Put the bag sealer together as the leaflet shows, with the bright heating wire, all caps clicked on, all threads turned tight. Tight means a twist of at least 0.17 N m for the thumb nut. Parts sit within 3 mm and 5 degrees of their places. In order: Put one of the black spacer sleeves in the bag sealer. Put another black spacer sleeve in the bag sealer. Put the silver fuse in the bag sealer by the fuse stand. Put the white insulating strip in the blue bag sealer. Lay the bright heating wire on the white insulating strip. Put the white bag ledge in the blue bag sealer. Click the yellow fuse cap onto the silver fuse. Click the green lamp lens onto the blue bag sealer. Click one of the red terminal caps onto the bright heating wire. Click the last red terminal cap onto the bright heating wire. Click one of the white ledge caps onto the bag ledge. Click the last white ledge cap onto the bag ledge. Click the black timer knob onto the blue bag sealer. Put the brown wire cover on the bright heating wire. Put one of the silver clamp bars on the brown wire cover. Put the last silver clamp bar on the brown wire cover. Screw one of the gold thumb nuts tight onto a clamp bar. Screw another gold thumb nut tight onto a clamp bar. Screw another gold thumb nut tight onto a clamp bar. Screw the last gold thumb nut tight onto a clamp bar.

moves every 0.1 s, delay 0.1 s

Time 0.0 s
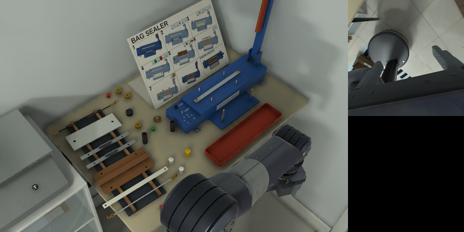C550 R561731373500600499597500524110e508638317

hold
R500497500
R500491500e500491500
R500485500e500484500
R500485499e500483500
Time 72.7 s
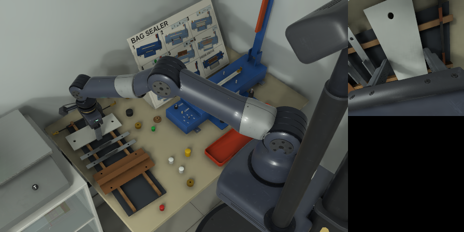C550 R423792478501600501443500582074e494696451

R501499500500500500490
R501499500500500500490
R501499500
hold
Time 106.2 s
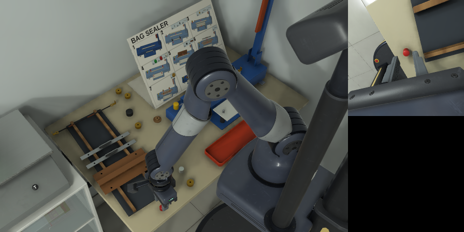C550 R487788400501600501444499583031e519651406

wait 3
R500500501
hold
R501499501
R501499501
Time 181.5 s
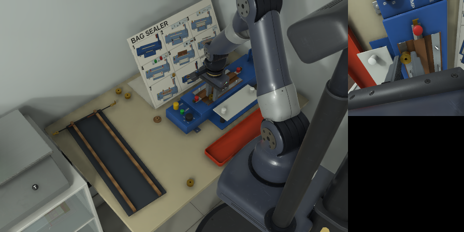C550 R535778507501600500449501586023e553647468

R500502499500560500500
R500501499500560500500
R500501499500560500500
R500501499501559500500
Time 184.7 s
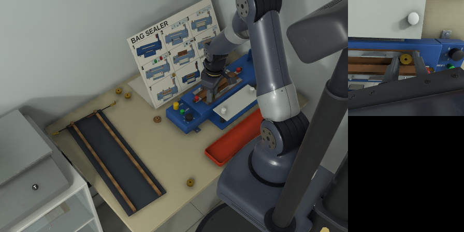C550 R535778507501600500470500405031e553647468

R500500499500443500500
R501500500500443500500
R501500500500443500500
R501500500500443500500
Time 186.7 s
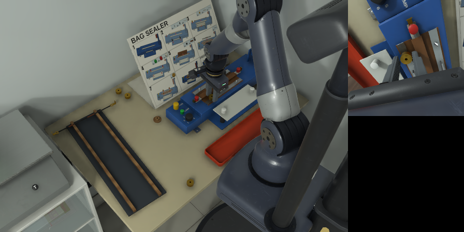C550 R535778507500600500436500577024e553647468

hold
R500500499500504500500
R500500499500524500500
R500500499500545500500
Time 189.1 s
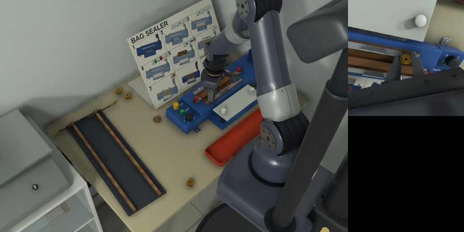C550 R535778507501600500446500416024e553647468

R500499499501533500500
R500499499500512500500
hold
R500499499500501500500
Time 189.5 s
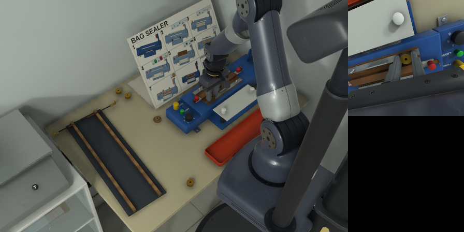C550 R535778507501600500424501435024e553647468

hold
hold
R500499499500500500510
R500499499500500500507
hold
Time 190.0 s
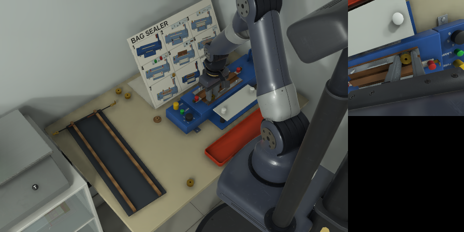C550 R535778507501600500424501435029e553646468

hold
R501500500500496500500
R501500500500476500500
R500500500500455500500
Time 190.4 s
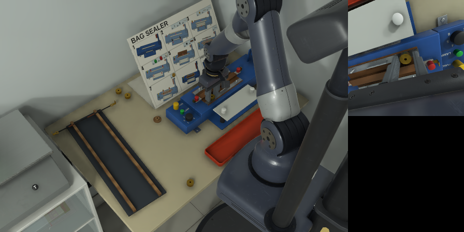C550 R535778507501600500429501430031e553647468

R500499500500446500500
R500499500500444500500
R501499500500443500500
R501500500500443500500
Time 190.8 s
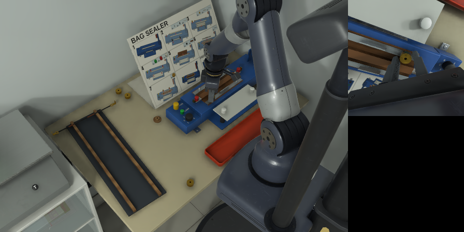C550 R535778507501600500501500400031e553646468

R501500499500443500500
R500500499500444500500
R500499500500443500500
R500499500500443500500
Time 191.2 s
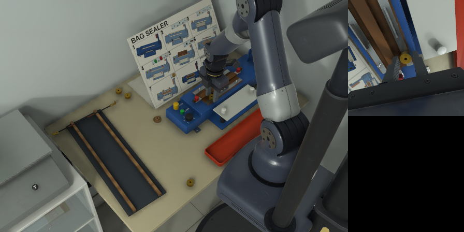C550 R535778507501600500577500436031e553646468

R501500500500444500500
R501500500500444499500
R501500500500443499500
R500499499500444500500
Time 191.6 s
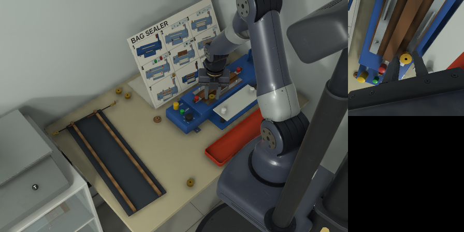C550 R535778507501600500599499515031e553647468

R500499499499443500500
R501500500500443500500
R501500500500443500500
R501499499500443500500
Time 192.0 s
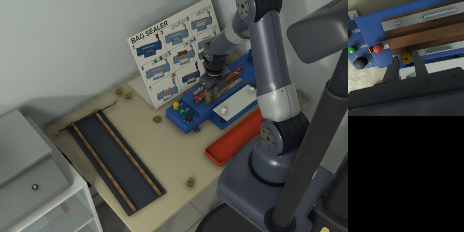C550 R535778507501600500552500585031e553647468

R500499500500444500500
R500500500500444500500
R500500500500443500500
R500500499500446500487
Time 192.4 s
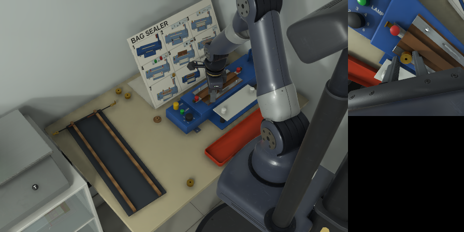C550 R535778507500600500471500596031e553647468

R501499499500467500500
R501499500500488500500
R501499500
R501499500500504500500
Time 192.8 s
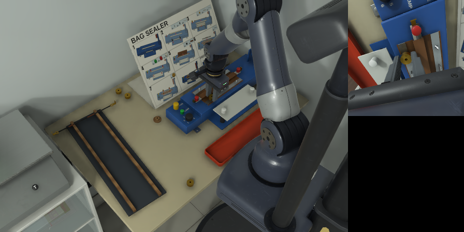C550 R535778507500600500435501576024e553647468

R501499500500525500493
R501499500500546500504
R501499500500555500500
R501499500500557500500
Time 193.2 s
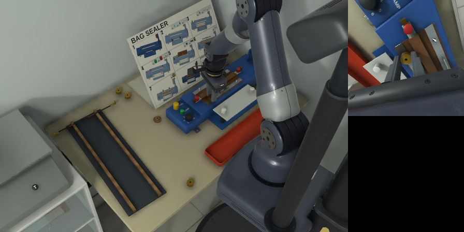C550 R534778507500600500475500597024e553647468

R501499499500557500500
R501499499500556500500
R501499499500557500500
R501499499500557500500
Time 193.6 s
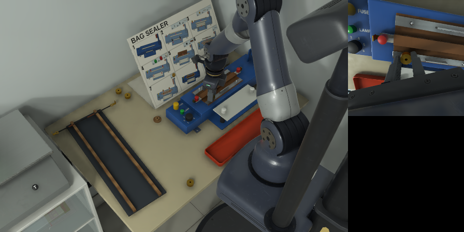C550 R534778507500600500557500582024e553647468

R501499499500556500500
R501499499500557500500
R501499499500557500500
R500499498500556500500
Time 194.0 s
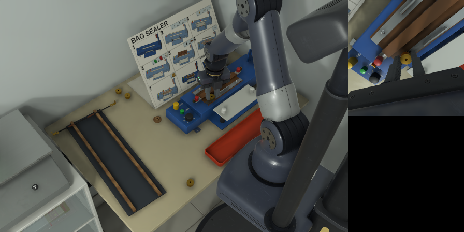C550 R535778507500600500600500510024e553647468

R500499498500556500500
R500499498500557500500
R500499499500557500500
R500499499500557500500
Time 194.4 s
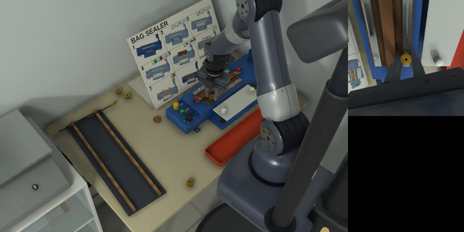C550 R535778507501600500573499432024e553647468

R500499499500557501500
R499499499500557501500
R499499499500558500500
R499499499500557500500
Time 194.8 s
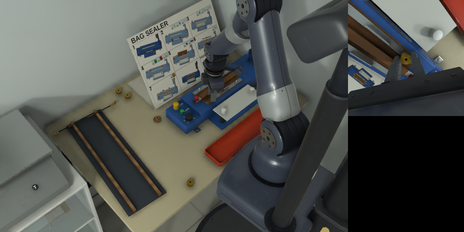C550 R535778507501600500496500400024e553647468

R499499499500556501500
R499499500501552501500
R499499500501533500500
R499499500500512500500
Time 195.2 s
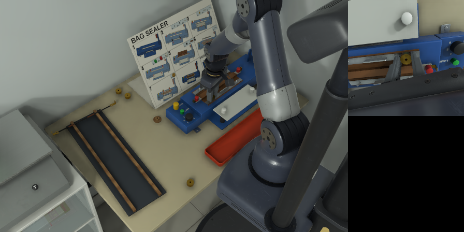C550 R535778507501600500427501432024e553647468

hold
hold
R500499500500500500510
R500499500500500500507
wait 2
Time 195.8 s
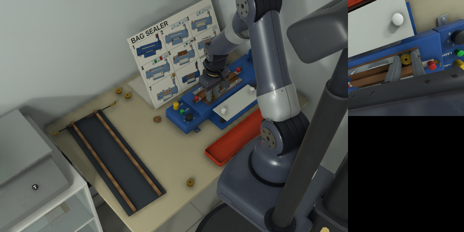C550 R535778507501600500423501436024e553647468

hold
hold
hold
hold
R500499500500487500500
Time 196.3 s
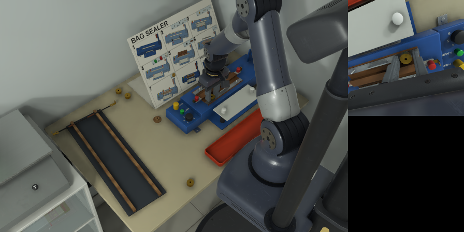C550 R535778507501600500423501436031e553647468

R500499500500464500500
R500500499500449500500
R501500499500445500500
R501500500500443500500
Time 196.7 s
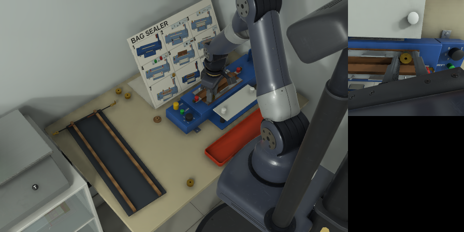C550 R535778507501600500469500405031e553647468

R501499500500443500500
R500499500500444500500
R500500499499444500500
R500500499499444500500
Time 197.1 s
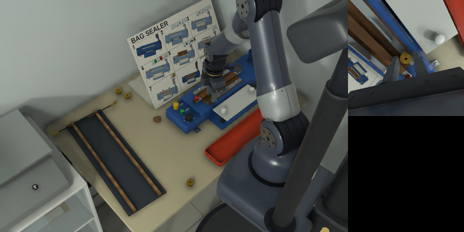C550 R535778507501600500552500415031e553647468

R501500500500444500500
R501499500500444500500
R501499500500444500500
R500499500500444500500
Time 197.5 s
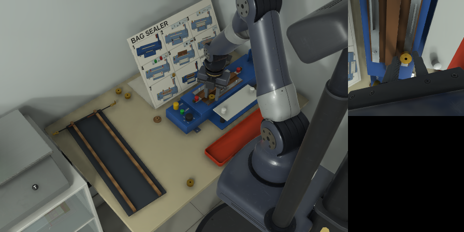C550 R535778507501600500598499483031e553646468

R500500499500444500500
R500500500500444500500
R501500500500444500500
R501500500500444500500
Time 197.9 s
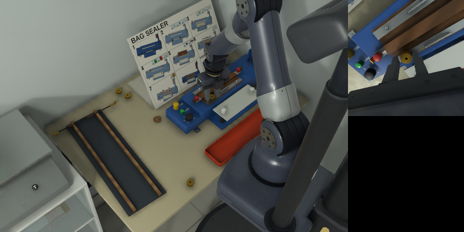C550 R535778507501600500578499563031e553646468

R501499499500444500500
R500499499500443499500
R500500500500443499500
R500500500500444500500
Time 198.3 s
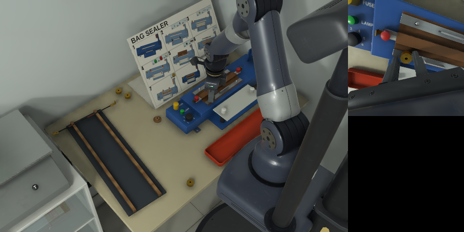C550 R535778507501600500505500600031e553647468

R501499500500444500500
R501499500500444500500
R500500500500443500500
R500500499500456500487
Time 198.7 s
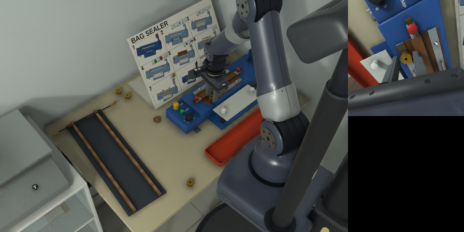C550 R535778507501600500428500569031e553647468

R501499499500479500500
R501499500
hold
R500499500500514500500
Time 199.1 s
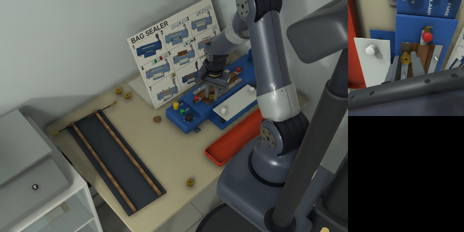C550 R535778507501600500411500545023e553646468

R500499500500538500495
R500499500500554500500
R501499500500559500500
R501499500500559500500
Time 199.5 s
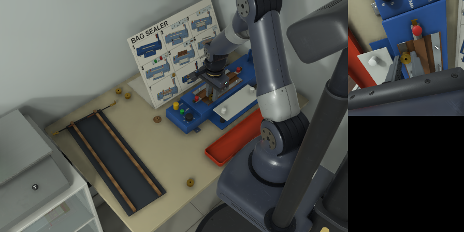C550 R535778507501600500452500588022e553647468

R501499500500559500500
R501499499500560500500
R501499499500560500500
R501499499500559500500
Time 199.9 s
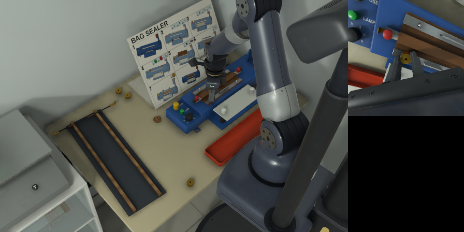C550 R535778507501600500539500592022e553647468

R501499499500559500500
R501499499500559500500
R500499499500559500500
R500499499500559500500
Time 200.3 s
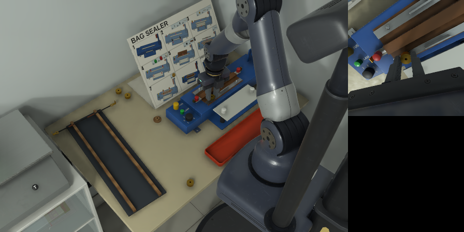C550 R535778507501600500596499528022e553647468

R500499499500560500500
R500499499500560500500
R500499499501559500500
R500499499501560500500
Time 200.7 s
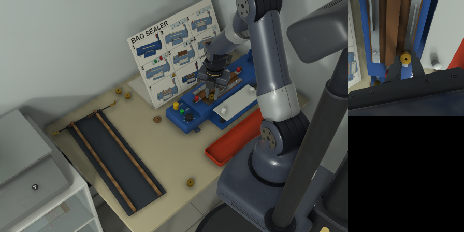C550 R535778507501600500581499442022e553647468

R500499499500559500500
R500499499500559501500
R500499499500559501500
R500499499500547500500
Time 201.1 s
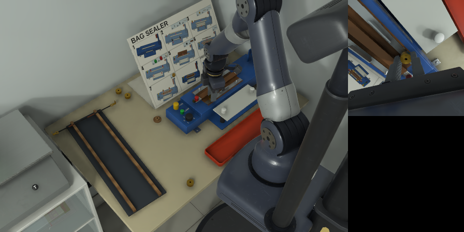C550 R535778507501600500507500400024e553647468

R501499499500523500500
R501499499500507500500
R501499499500501500493
R500499499500500500504
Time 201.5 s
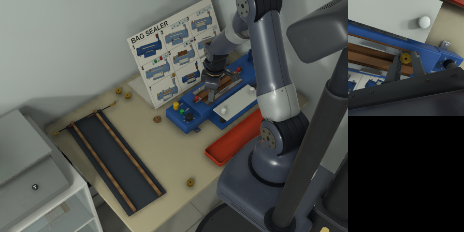C550 R535778507501600500475500403024e553647468

hold
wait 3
R501499499500517500500
R501499499500534500500
R501499499500541500500
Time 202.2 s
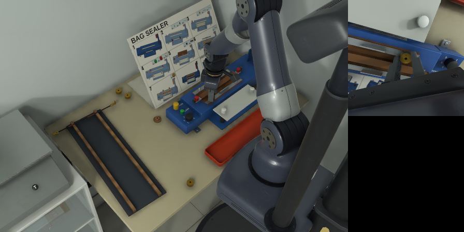C550 R535778507501600500458501409024e553646468

R500500499500537500500
R500500500500523500500
R500500499500510500500
hold
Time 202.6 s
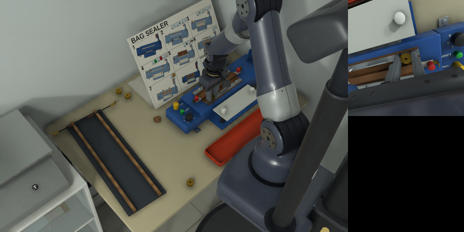C550 R535778507501600500425501434024e553647468

hold
R500500499500500500510
R500500499500500500507
hold
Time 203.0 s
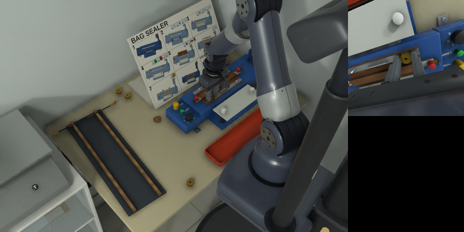C550 R535778507501600500424501435033e553647468

R501499500
R500497500
R498486500
R492475499500498500500
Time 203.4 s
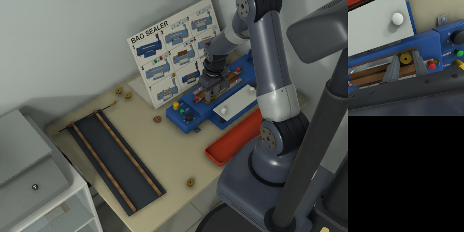C550 R534777507501600500424501435031e553645466

R476474497499494500500
R459481495499488499500
R450492494499481498500
R447501493498476498509
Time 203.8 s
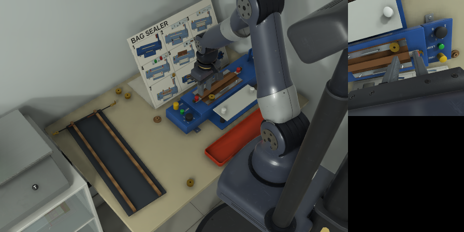C550 R521768506502600500433501426031e548644461

R446505493498473498500
R446506494498472498500
R448506495499473498500
R447506495499472498500
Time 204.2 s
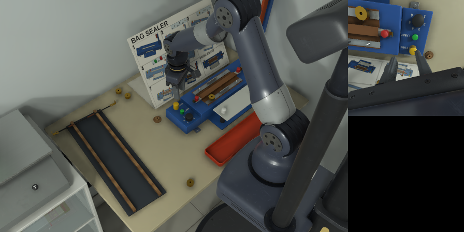C550 R498770504507600499468501405040e533652462

R447507496499472498500
R447508499500472498500
R448511503500472498500
R449513507500473498500
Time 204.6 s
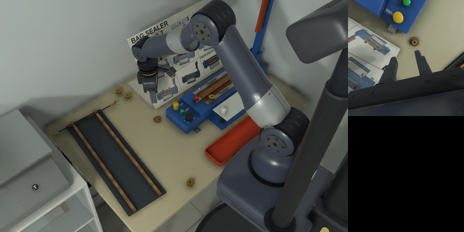C550 R474773503511599502510500401040e518664462

R453515515501474498500
R459516525502475498500
R471517537501479499500
R483516544501486500500
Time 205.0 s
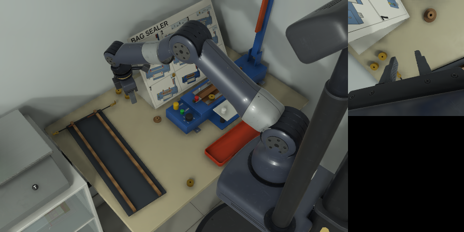C550 R454781511514599507547500412040e507684467

R493515537501493500500
R498515524
R500508511
R501502503500500501500
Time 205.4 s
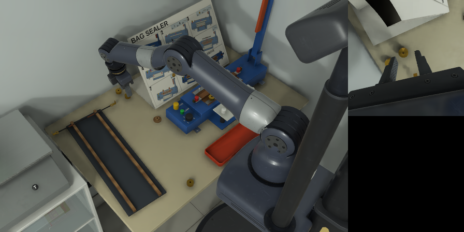C550 R451788525514599509555499417040e506697472

hold
hold
hold
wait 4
R501506501
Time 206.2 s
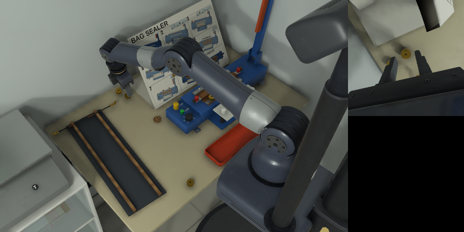C550 R451788525513599509555500417040e506697473

R501513501
R502514500
R501510500
R501507500
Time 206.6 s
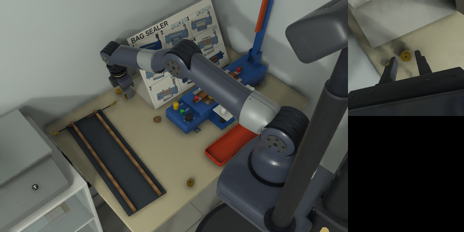C550 R451793525513599509555500417040e505701473

R501504500
hold
hold
R501499500500500500460
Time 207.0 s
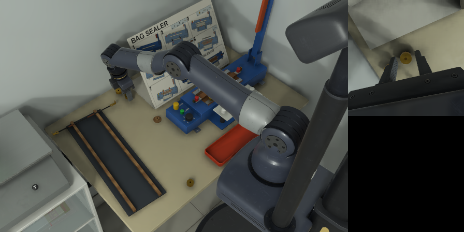C550 R451795525513599509555500417040e505701473

hold
hold
hold
hold
